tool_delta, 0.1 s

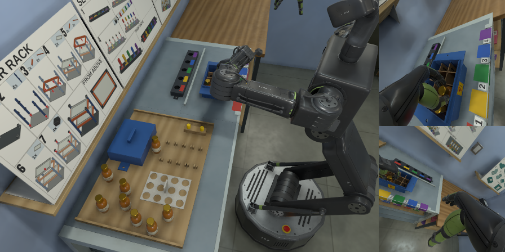R 462 612 1263, 0 100 0, -88 0 48, 96, tips 15 -12 123, 21 106 124, 4 106 125, -13 107 122, -28 104 102. L 185 867 1079, -2 100 -2, 51 0 -86, 28, tips 15 -26 124, 23 -68 125, 6 -69 125, -10 -43 56, -22 -41 51. Base. Camera 1778, 0 75 66, 100 0 0

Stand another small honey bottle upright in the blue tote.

R500500500 L500501498500500500507t500506500i500496500m500496500r500501502l500501502 B500500500
